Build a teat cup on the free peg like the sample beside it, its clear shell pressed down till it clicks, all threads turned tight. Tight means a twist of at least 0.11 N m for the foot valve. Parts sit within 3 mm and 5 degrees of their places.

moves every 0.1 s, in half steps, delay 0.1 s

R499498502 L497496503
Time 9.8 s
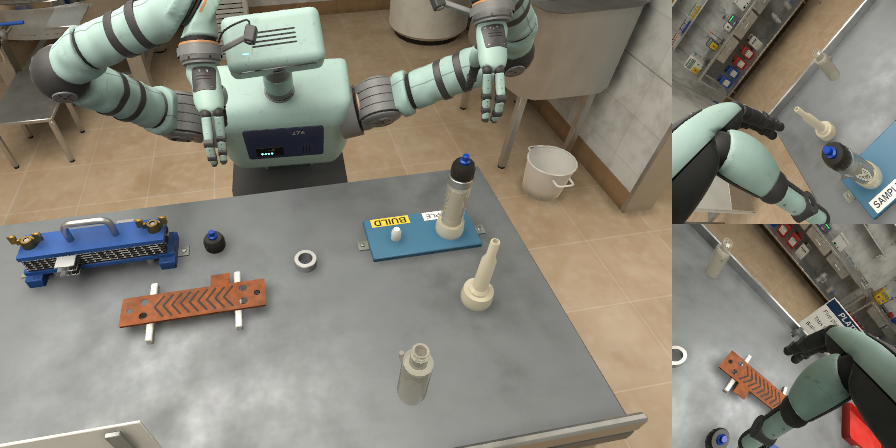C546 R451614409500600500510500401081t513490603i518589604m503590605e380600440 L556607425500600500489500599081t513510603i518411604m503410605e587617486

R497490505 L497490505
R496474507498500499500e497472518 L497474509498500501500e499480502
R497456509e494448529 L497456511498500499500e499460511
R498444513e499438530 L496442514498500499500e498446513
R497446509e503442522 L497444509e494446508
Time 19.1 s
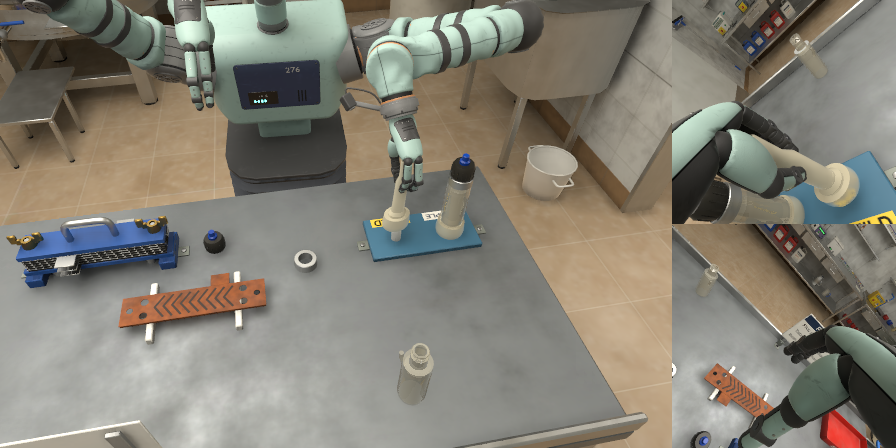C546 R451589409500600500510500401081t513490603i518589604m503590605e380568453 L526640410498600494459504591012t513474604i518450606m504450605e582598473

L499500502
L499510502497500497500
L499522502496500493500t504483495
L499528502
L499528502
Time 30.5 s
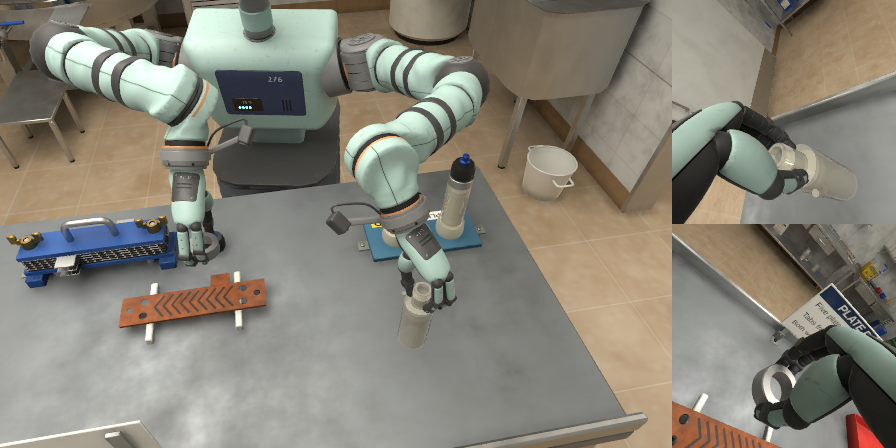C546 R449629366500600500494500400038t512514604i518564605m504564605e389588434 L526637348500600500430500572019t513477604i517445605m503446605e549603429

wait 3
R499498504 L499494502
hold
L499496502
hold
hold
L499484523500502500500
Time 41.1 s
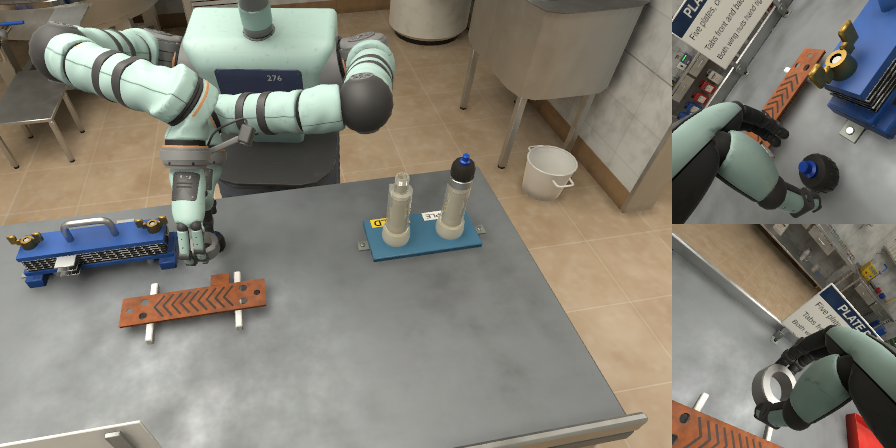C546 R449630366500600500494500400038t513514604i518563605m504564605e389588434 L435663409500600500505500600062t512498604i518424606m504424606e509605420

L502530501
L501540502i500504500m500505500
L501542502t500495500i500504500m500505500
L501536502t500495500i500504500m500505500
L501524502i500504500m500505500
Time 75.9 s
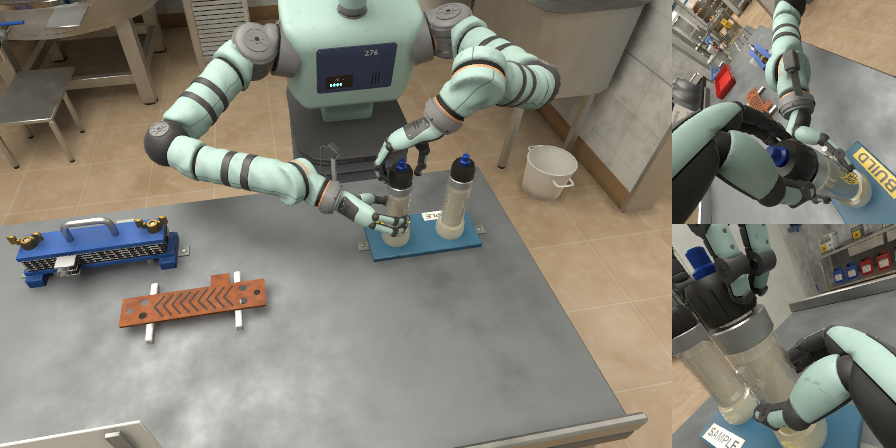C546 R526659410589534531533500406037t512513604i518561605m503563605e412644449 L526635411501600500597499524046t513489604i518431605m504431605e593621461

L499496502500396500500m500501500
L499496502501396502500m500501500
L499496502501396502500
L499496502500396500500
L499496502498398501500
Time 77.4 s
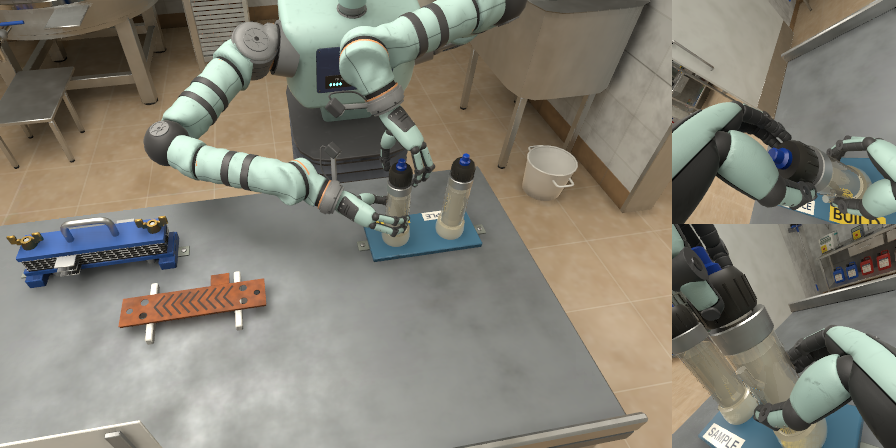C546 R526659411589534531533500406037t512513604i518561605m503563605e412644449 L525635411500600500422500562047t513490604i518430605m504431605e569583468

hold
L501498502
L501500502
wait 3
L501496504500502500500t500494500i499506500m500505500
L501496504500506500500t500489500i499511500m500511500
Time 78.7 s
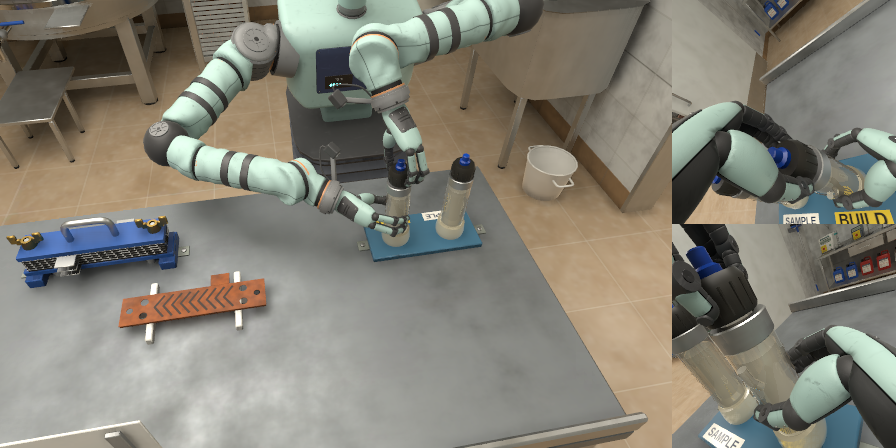C546 R526659411589534531533500406037t512513604i518561605m503563605e412644449 L525635411500600500447500585036t513485605i518436606m504437605e579588466

L503498503501606502500t501482496i500514497m500507499
L503498503501608502500i499514497m500508499
L501498502498608501500t501483496
L501496502498608501500e523584493
L501498502501606502500
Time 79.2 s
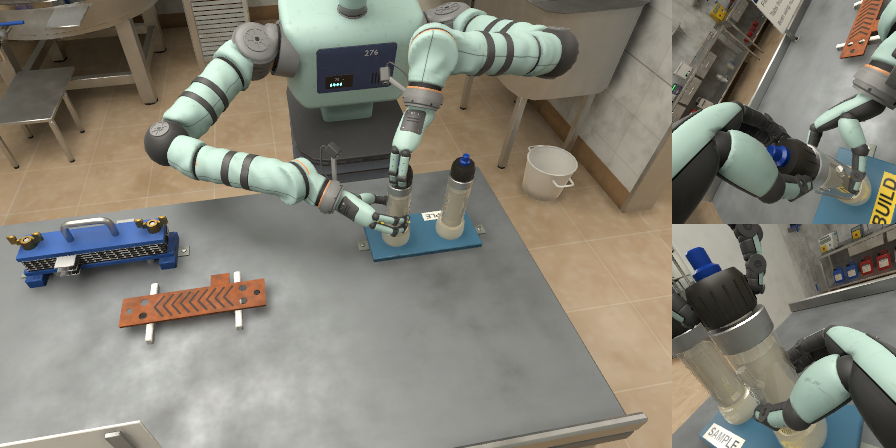C546 R526659411589534531533500406037t512513604i518561605m503563605e412644449 L525635411501600500543500590034t513483604i518436605m503438605e599609465

L501498502501606502500
L501496502500606500500
L499496502500606500500
L499498502500606500500
L499496504498592501500
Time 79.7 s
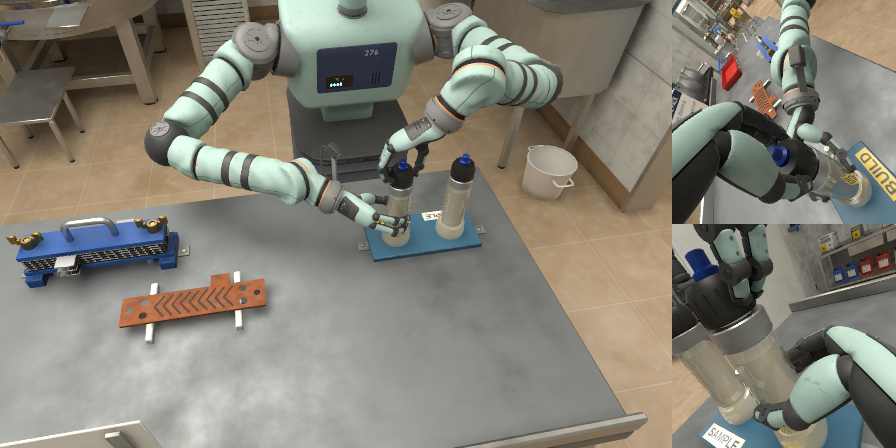C546 R526659411589534531533500406037t512512604i518561605m503563605e412644449 L526635411500600501599500511033t513483604i517436605m503438605e593621461

L499496504498574501500
L499496504498542501500
hold
L501496504499502498500
hold
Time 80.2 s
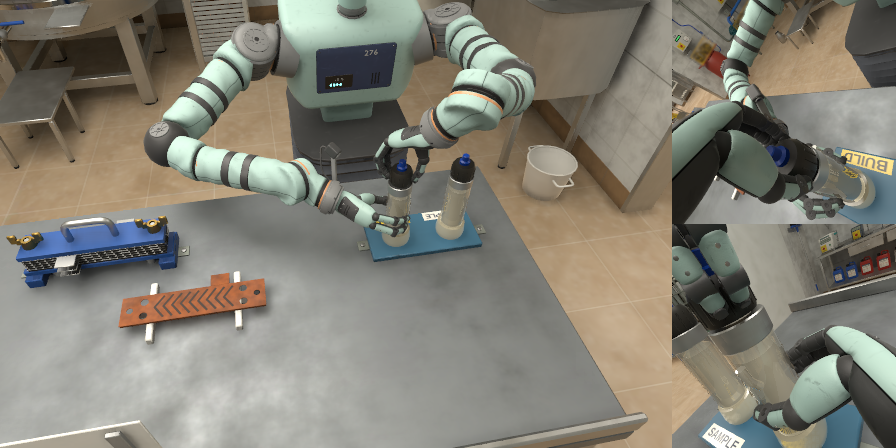C546 R526659410589534531533500406037t512512604i518561605m503563605e412644449 L525635411499600500590501457033t513483604i517437605m503438606e580618457

hold
L499496504500496500500t500487497i500510498m501505498
L501496504500494500500t500496500i500503500m500502500
L501496504500494500500t500501500i500499500m500499500
L501496504500492500500i500498500m500499500
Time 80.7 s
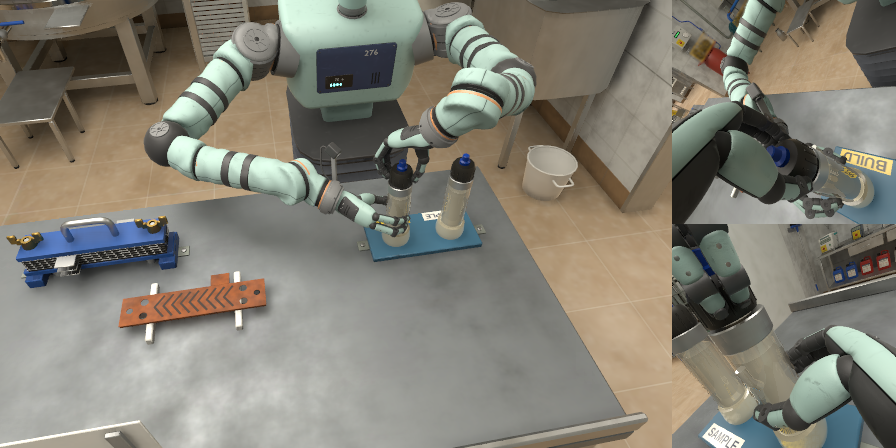C546 R526659410589534531533500406037t512513604i518561605m503563605e412644449 L526635411500600500591500460035t513484605i518436606m503437606e580618457

L501498504500476500500t501501500i500498500m500498500
L499498504500454500500t501502500i500498500m500498500
L501496504500430500500t501506500i500495500m500494500
L501496504501410502500t500506500i500497500m500495500
L501498502501402502500t500504500
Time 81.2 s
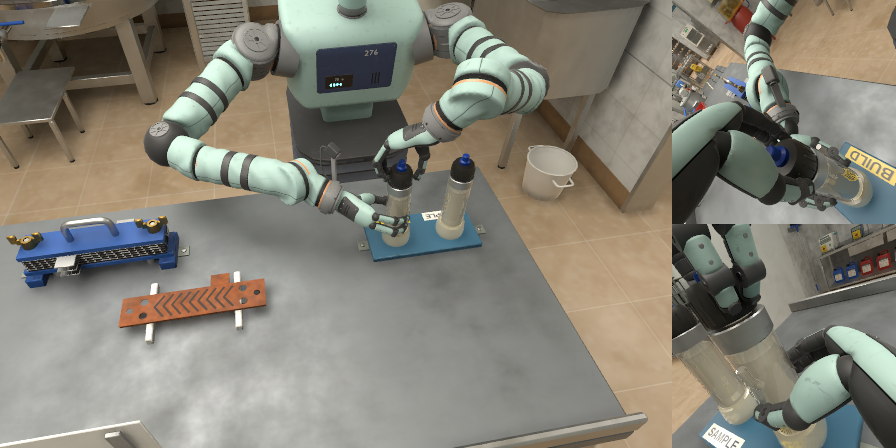C546 R526659410589534531533500406037t512513604i518561605m503563605e412644449 L526635411501600500600499493041t513487605i518433606m503434606e589621459

L499496502498400501500t499501500e546488521
L497496503498400501500
L499496502501400502500
L501496502501400502500
L499496502500400500500
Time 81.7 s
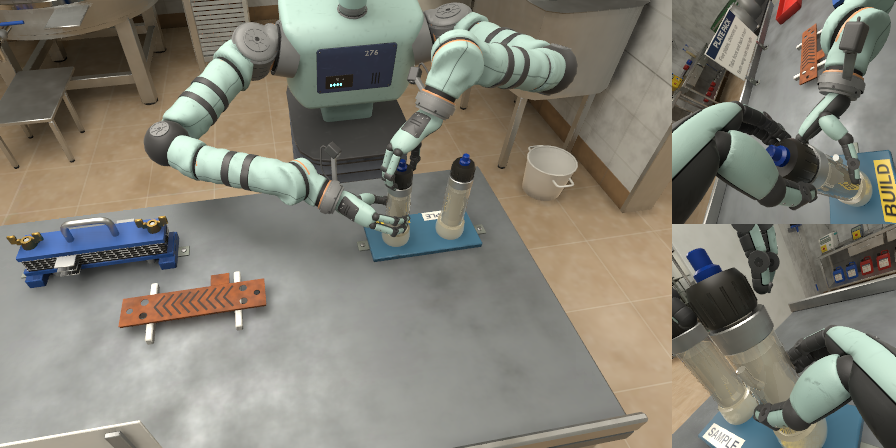C546 R526659410589534531533500406037t512513604i518561605m503563605e412644449 L525635411500600500563500577048t513491605i518431606m503430606e601614465

L499496502500400500500
L499496502500400500500m500501500
L499496502500400500500
L498496501500402500500
L501496502500414500500
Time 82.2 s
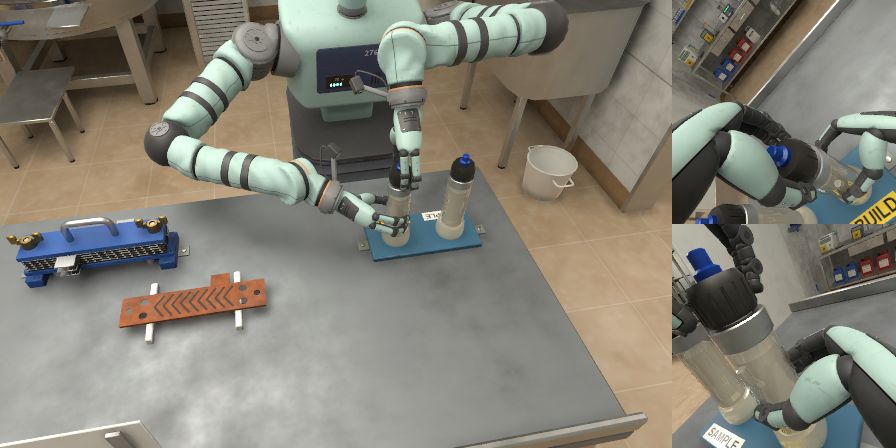C546 R526659411589534531533500406037t512513604i518561605m503563605e412644449 L525636411500600500465500594047t513491605i518431606m503431606e583590466

L501496502500430500500
L499494502498460499500
L499494504498486499500
L501496504500498500500
hold
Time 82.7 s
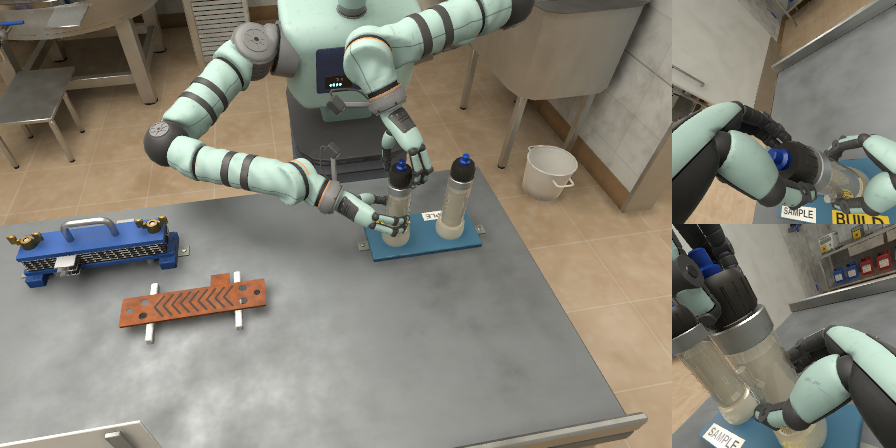C546 R526659411589534531533500406037t512513604i518561605m503563605e412644449 L525635411500600499429501570047t513491605i518431606m503431606e572584468

Lt500497500i500503500m500503500
L501498504500504500500t500492500i500508500m500509500
L501498504500508500500t500488500i500512500m500512500
L501498502500522500500t500498500i500501500m500501500e524522491
L501498502500542500500t500494499i500501499m500499499
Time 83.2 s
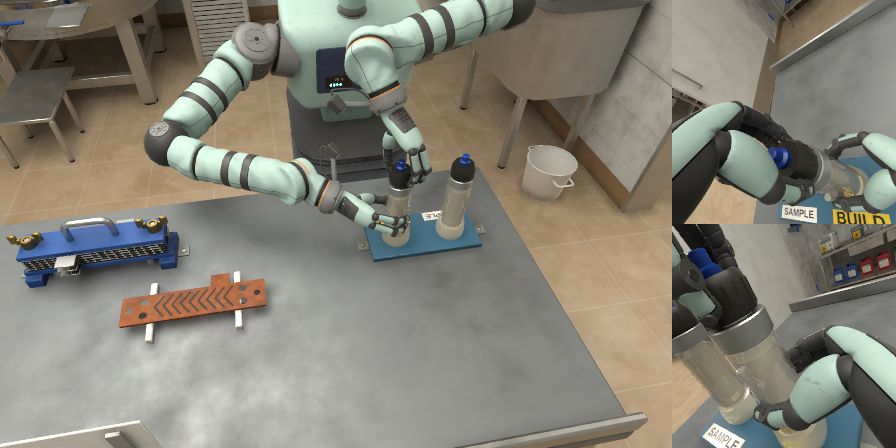C546 R526659411589534531533500406037t512513604i518561605m503563605e412644449 L525635411500600500433500574035t513486605i518438606m503439606e575586467

L501498504501568502500t501487497i500505498m501500498
L501498504501590502500t501483496i500509498m501504498
L503498503500600500500t500485497
L503496503498604501500t500484497i499513498m500508499
L501496504498604501500
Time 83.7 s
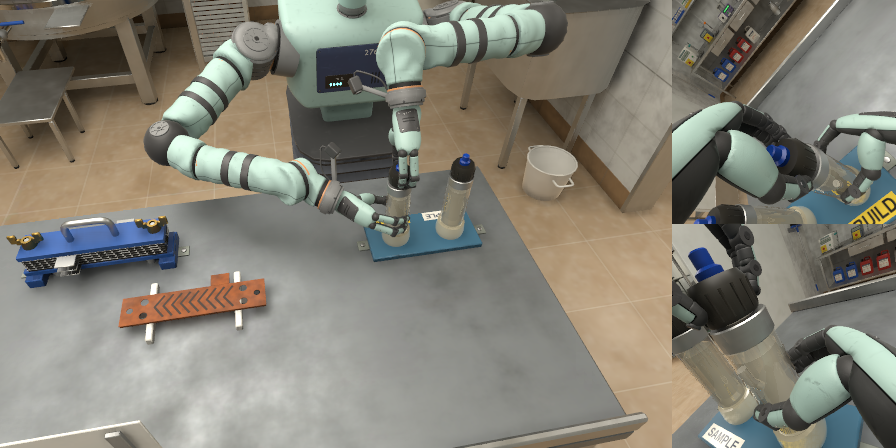C546 R526659410589534531533500406037t512513604i518561605m503563605e412644449 L525636411500600501493499600034t513483604i518436605m504437605e592598465

L501496502500604500500
L501496502501602502500t501483496e517574493
L501496502501602502500
L501496502500604500500
L501496502500604500500
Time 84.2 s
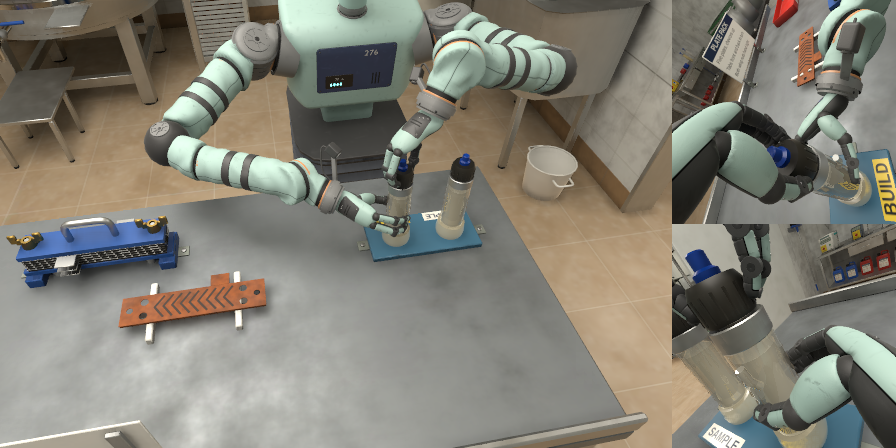C546 R526659411589534531533500406037t512513604i518561605m503563605e412644449 L526636411501600500584499554034t513484604i517437605m503438606e598619463

L499496502500602500500
L499496502500600500500
L499496504498588501500
L499496504498570501500
L499496504500540500500
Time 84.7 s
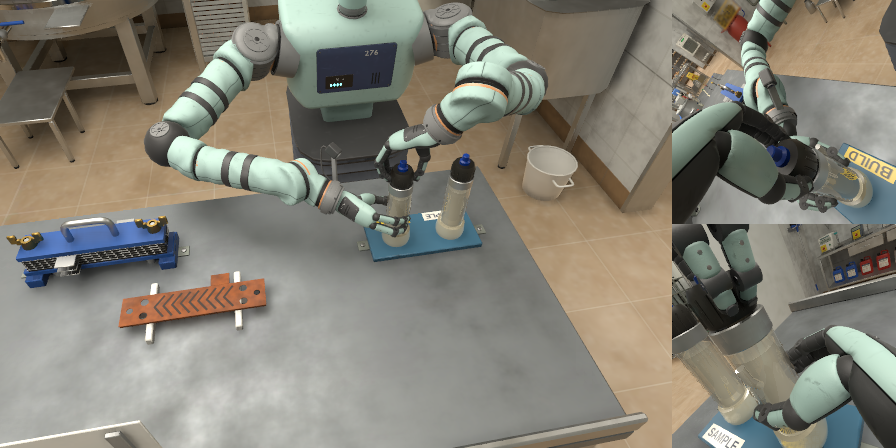C546 R526659410589534531533500406037t513513604i518561605m503563605e412644449 L526636411500600500596500473034t513484604i517437605m503438606e584619458

hold
L501496504499502498500
Lt499483496i500512497
L501496504
hold
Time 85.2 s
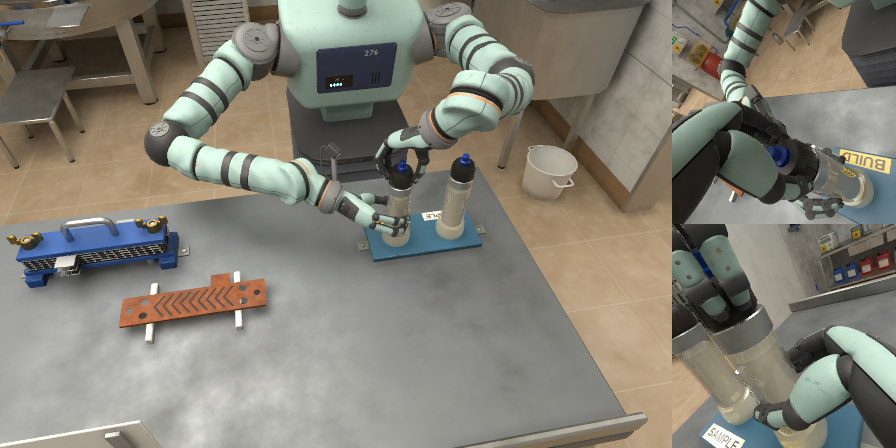C546 R526659410589534531533500406037t513513604i518561605m503563605e412644449 L526636411500600500590500456034t513484604i517437605m503438606e579617457

hold
hold
L502494506
Rt500520496i500486496m501491497
hold
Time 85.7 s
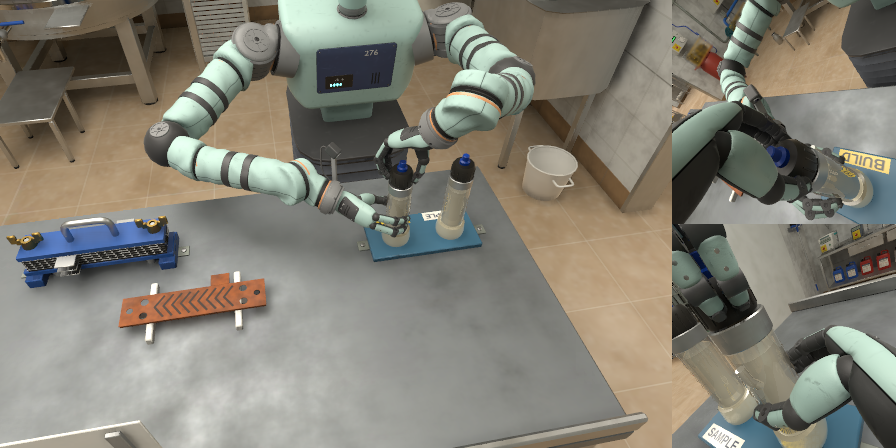C546 R526659410589534531533500406037t513513604i518561605m503563605e412644449 L526636411500600500590500456033t512484604i518437605m503438606e579617457

hold
L501494504500498500500t500491499i500506499m500504499
L501494504500494500500t500501500i500501500m500501500
L501494504500494500500i500499500m500499500
L501496504500492500500t500501500i500499500m500498500
L501496504500476500500t500502500i500498500m500498500
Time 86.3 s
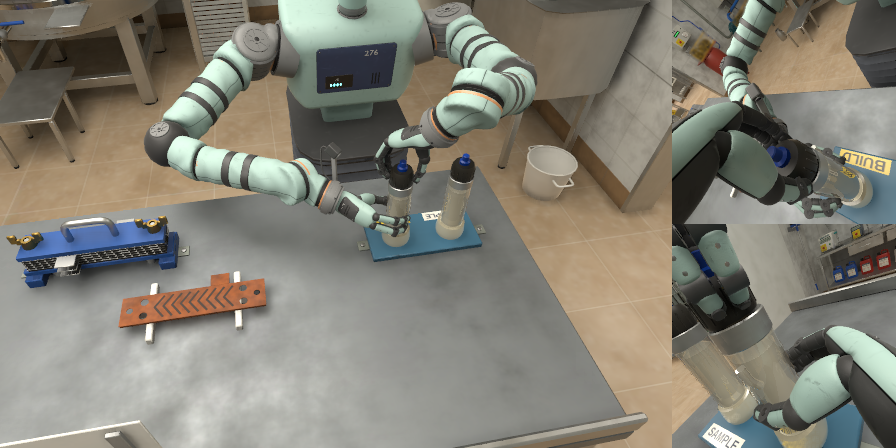C546 R526659410589534531533500406037t512513604i518561605m504563605e412644449 L526635411500600500591500459037t512486604i518435605m503436606e580618457

L501496504501454502500t500503500i500498500m500498500
L501498504500428500500t500505500i500494500m500494499
L501498504500408500500t501504500
L501496502498398501500i500497500e562504525
L499496502498396501500i500501500m501500500
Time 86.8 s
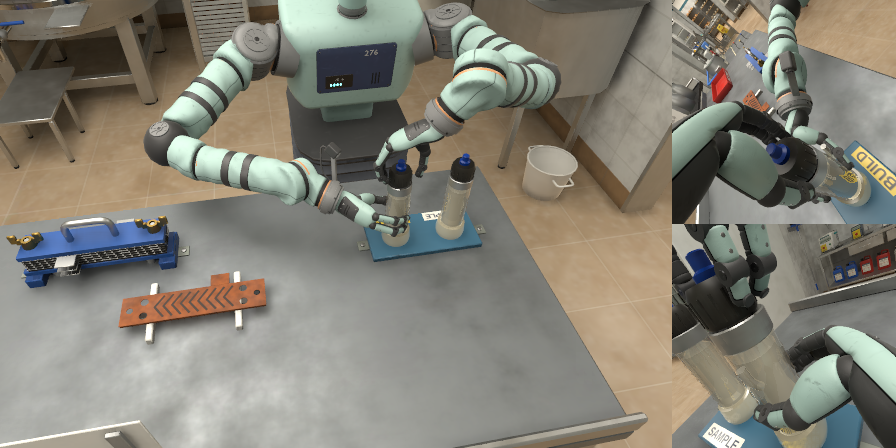C546 R526659411589534531533500406037t512512604i518561605m504563605e412644449 L526635411501600500595499530048t512490605i518429606m503430605e596620462

L497496503499398502500
L499498502499398502500m500501500
L499498502501396502500
Rt502521496i499487497m500491498 L499496502501396502500
L499496502500396500500
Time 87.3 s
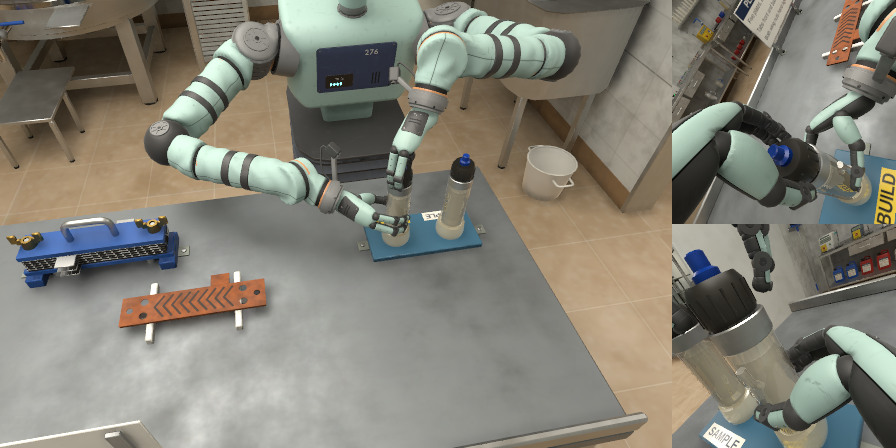C546 R526659411589534531533500406037t512512604i518561605m504563605e412644449 L526636411500600500536500593047t513491605i518431606m503430605e600609466

L498496501500396500500
L500496500500396500500
L501496502500398500500
L499494504500410500500
L499494504500428500500
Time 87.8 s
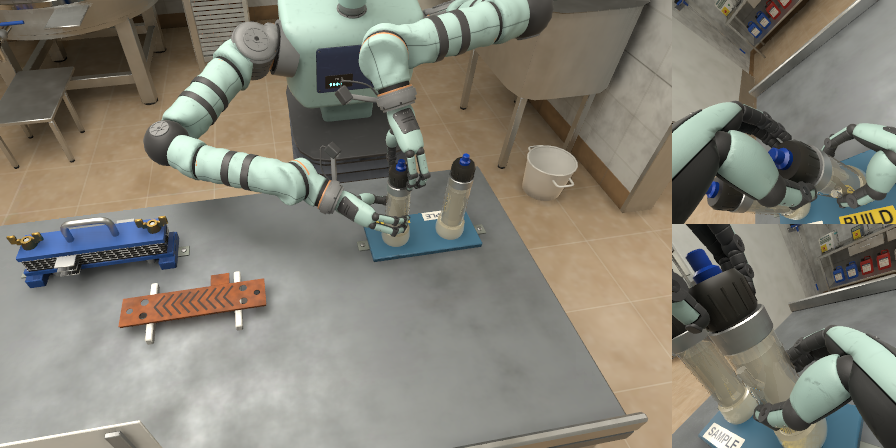C546 R526659411589534531533500406037t512513604i518561605m504563605e412644449 L526636411500600500444500583047t513491605i518431606m503430605e581588467

L501496502499458498500
L501496502
L501496504500498500500
hold
Lt500497500i500503500m500503500
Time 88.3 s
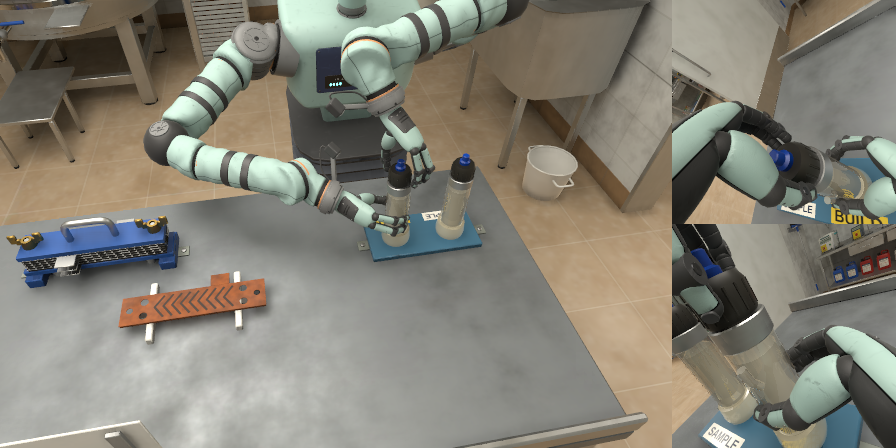C546 R526659411589534531533500406037t512513604i518561605m504563605e412644449 L525635411500600500424500565047t513491605i518431606m503430605e570583468

L501498504500502500500t500492500i500508500m500509500
L501498504500508500500t500488500i500512500m500512500
L502498501500524500500t500499500i500500499m500499500e528524489
L502498501500542500500t500494499i499500499m500497499
L503498503501564502500t500487497i499504498m500499498
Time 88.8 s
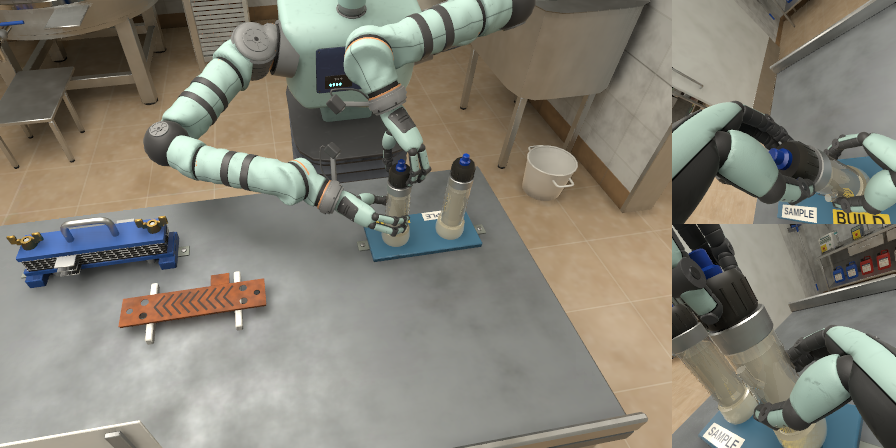C546 R526659411589534531533500406037t513513604i518562605m504564605e412644449 L525635411500600500434500575038t513487605i518437605m503437606e573584467

L501498504501582502500t501483497i499508499m500503499
L503498503500590500500t500486497i500508499
L503496503500592500500t500484496i500512498m500506499
L501496504498592501500i500513498m501507499
L501496504498592501500t500484497
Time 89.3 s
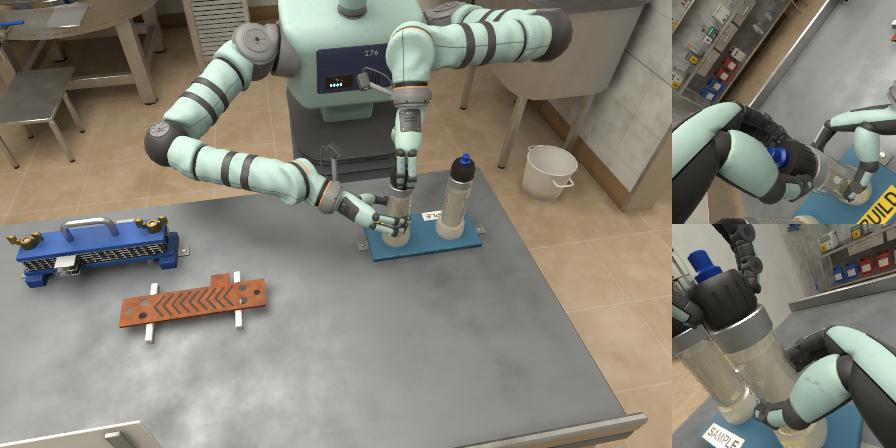C546 R526659410589534531533500406037t513513604i518562605m504564605e412644449 L525636411500600500506499600034t514483604i518437605m503437605e593599466

L502496501500580500500
L502496501501564502500
L501496502501538502500
hold
hold
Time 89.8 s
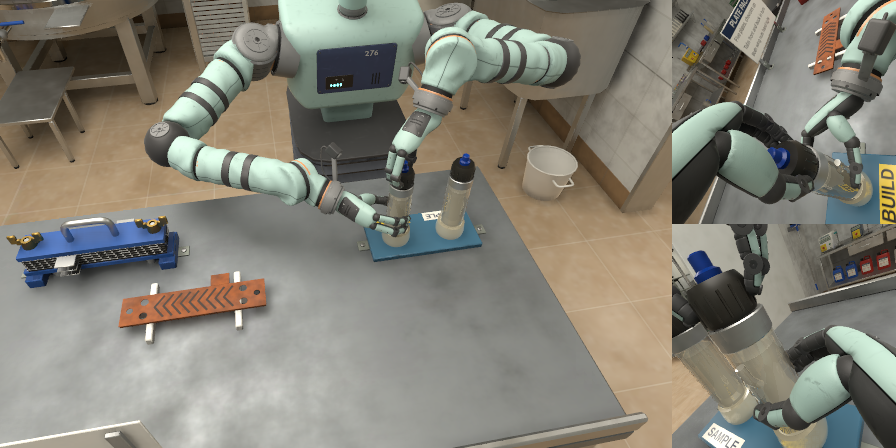C546 R526659410589534531533500406037t513513604i518562605m504564605e412644449 L526635411500600500559500581034t514484605i518438605m504437605e601612466

hold
L499496504500526500500
L499496504500554500500
L501496502500558500500
L502498501500554500500
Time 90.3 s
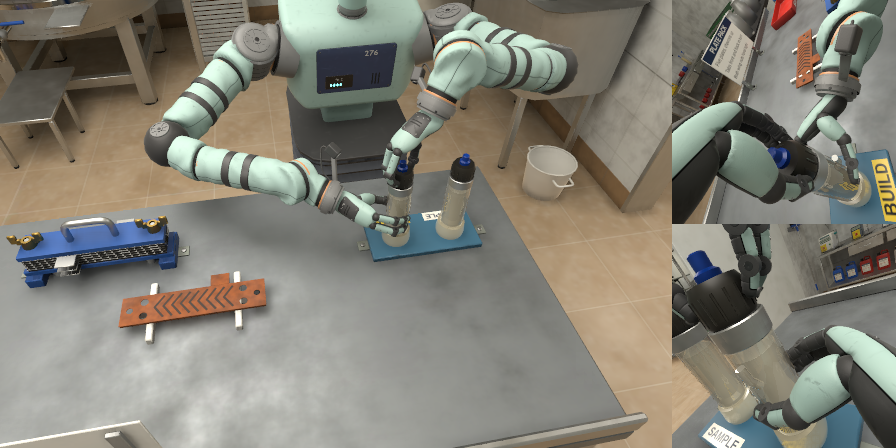C546 R526659411589534531533500406037t513513604i518562605m504564605e412644449 L526635411500600500577500564034t514484605i518438605m504437605e601615465

L501496502498550501500
L499496504498546501500
L499496504500542500500t497483496
L501496502500538500500
L501496502500532500500
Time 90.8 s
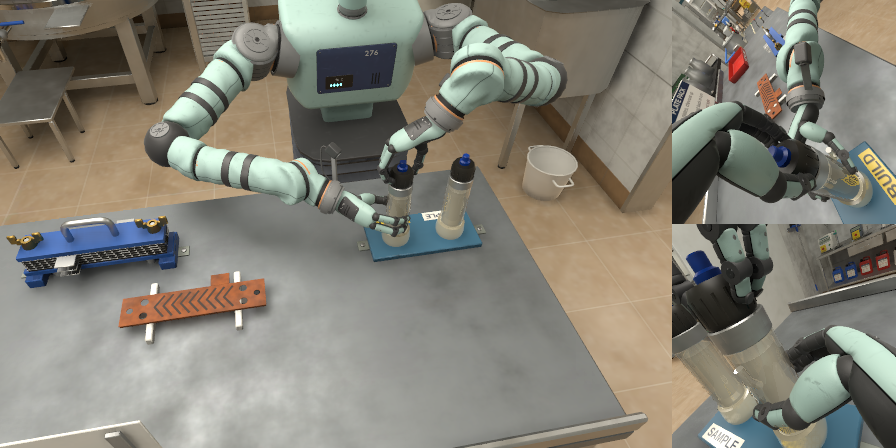C546 R526659410589534531533500406037t513513604i518561605m504563605e412645449 L526635411500600500597500525034t516484605i517437605m504438605e597620462

L499498504500526500500
L499496504500516500500t495483496
hold
hold
L501496504500516500500
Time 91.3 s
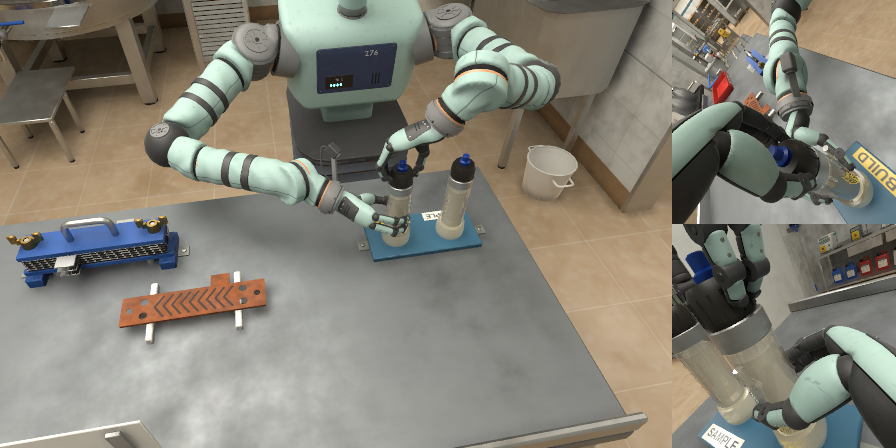C546 R526659410589534531533500405037t513512605i518561605m504563605e412645449 L526635411500600500600500510034t517484605i517437605m503438605e593621461

L501496504500526500500t493483496
L499498502500520500500
hold
Lt492484496i501514497
hold
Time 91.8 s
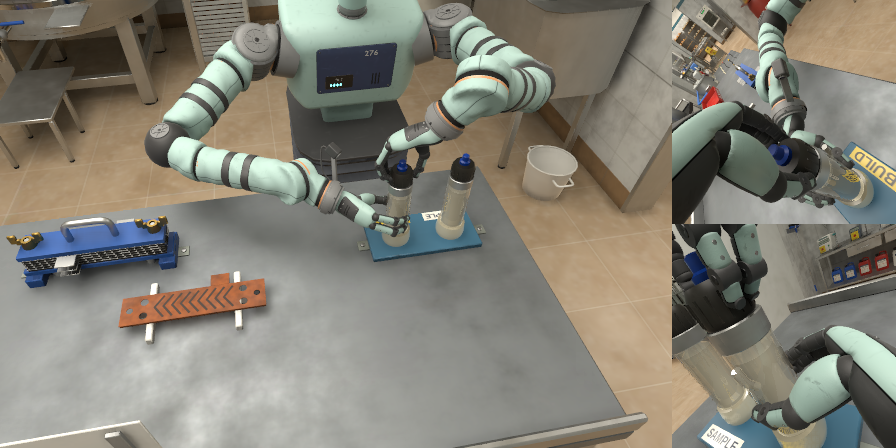C546 R526659410589534530532500405037t514512605i518561605m504562605e412645449 L526635411500600500600500497033t517483604i517437605m503439605e590621460

Rt500517497i499490498m500494498 Lt494488497i501510498m500503499
R500496506500496500500t500506500i500497500m500498500 L501496504500500500500t497496500i500503500m500501500
R499496504500494500500t500499500i500501500m500501500 L501496504500498500500t500501500i500499500m500499500
Rt500499500i500501500m500501500 Lt500501500i500499500m500498500
Rt500499500i500502500m500502500 Lt500502500i500499500m500498500
Rt500499500i500502500m500503500 L499492504t500502500i500498500m500497500
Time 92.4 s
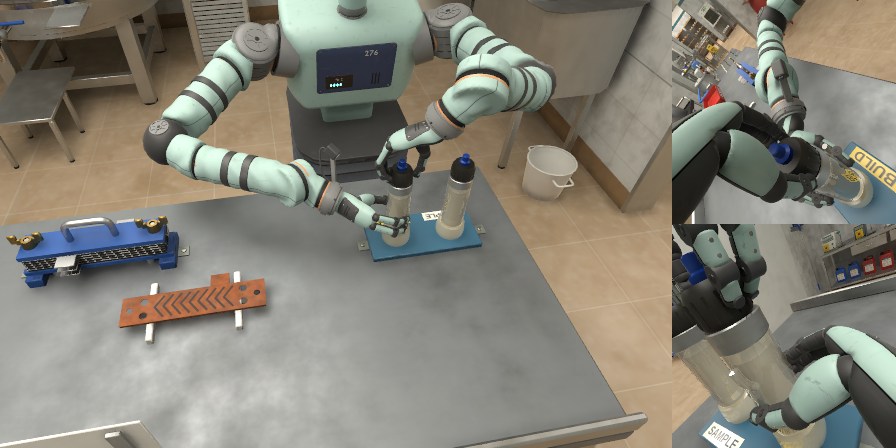C546 R526659410588534532534500406042t514509605i518562605m504564605e412643448 L526635411500600500600500499037t517485605i517434606m503437605e591621460

Rt500496499i500507500m500506500 L499484504t499506500i500495500m500494500
R497494503t499491499i500514500m500511500 L501470504t498511500i500490500m501489500
R490492501500504500500t499489500i500519500m500514501 L501456504t497512500i500490500m501488500
R474486497t499492500i500512500 L502438506499496498500t497509500
R460480491i500504500 L503426511499488498500
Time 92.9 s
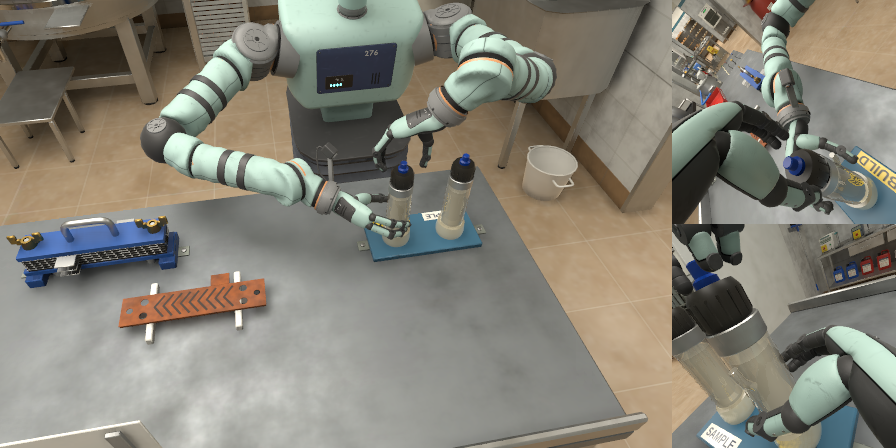C546 R524658410589534531533500406066t513499605i518580606m504577605e411642449 L526628411500600500600500499059t515496605i517424606m504425605e590617460

R445470485 L511426530498480501500t498502500i501499500
R438464481 L521436550498474501500
R438460483 L529454560500476500500
R443458484 L529472560501480502500
R454464487 L523484547501486502500
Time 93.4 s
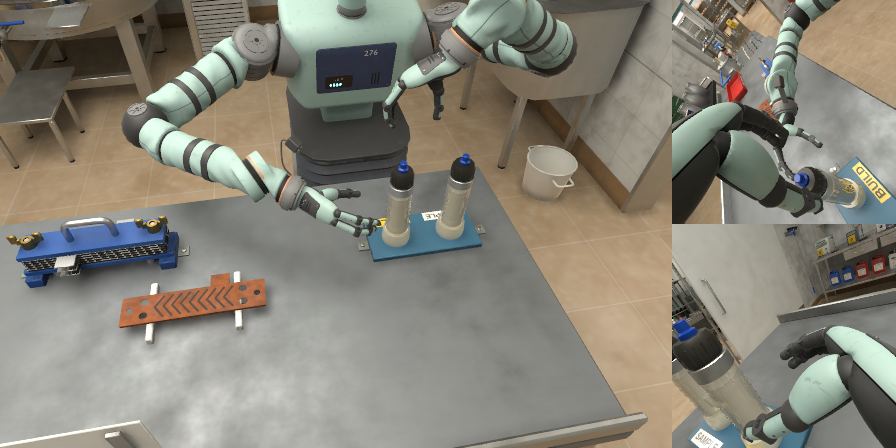C546 R507650404589534531533500406070t513498604i518581605m504581606e401638455 L530612422500600499598500518064t513500605i518422606m504423605e598606465

R470474490 L516488533502492499500
R484486495 L507492517502496499500
L502496506
hold
hold
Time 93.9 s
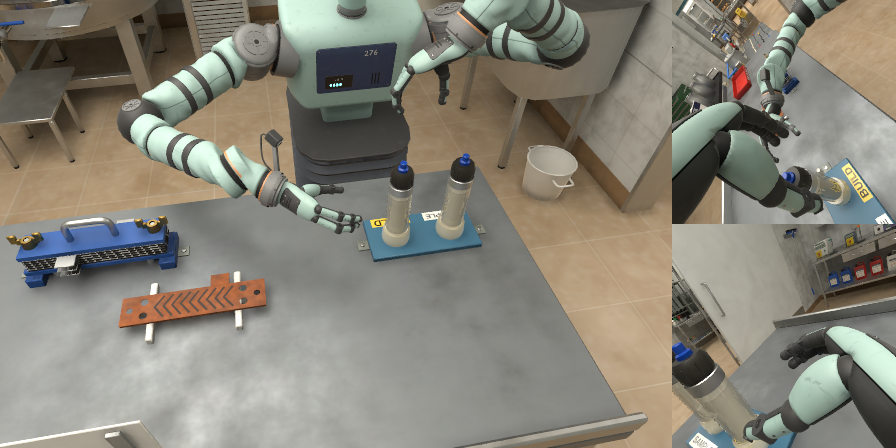C546 R501646402589534531533500406070t513498604i518581605m504581606e398638458 L533610428500600500597500524064t513500605i518422606m504423605e604605470

L501498504
hold
hold
hold
hold
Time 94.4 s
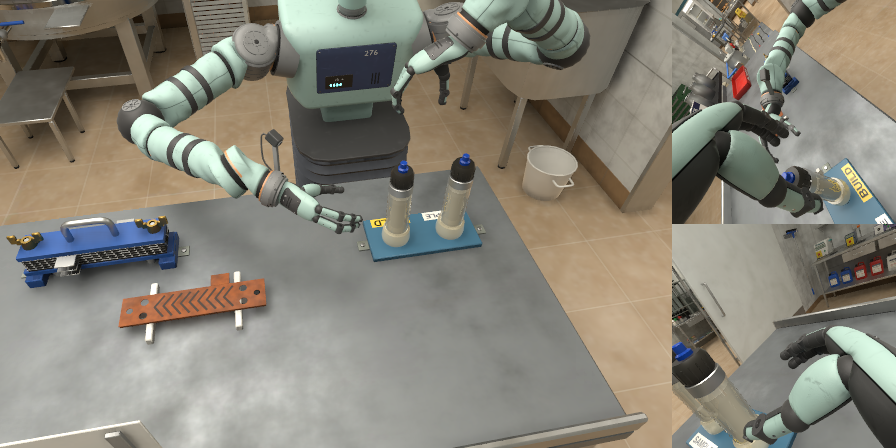C546 R501646402589534531533500406070t513498604i518581605m504581606e398638458 L533610428500600500597500524064t513500605i518422606m504423605e604605470

hold
hold
hold
hold
hold
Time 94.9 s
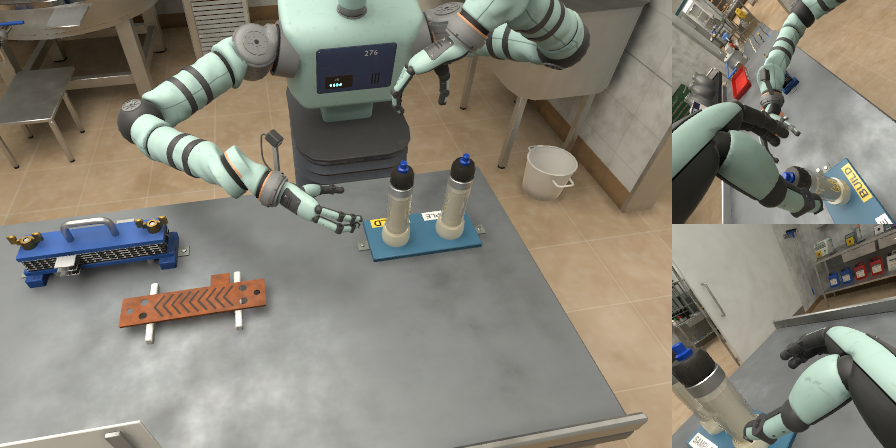C546 R501646402589534531533500406070t513498604i518581605m504581606e398638458 L533610428500600500597500524064t513500605i518422606m504423605e604605470

done
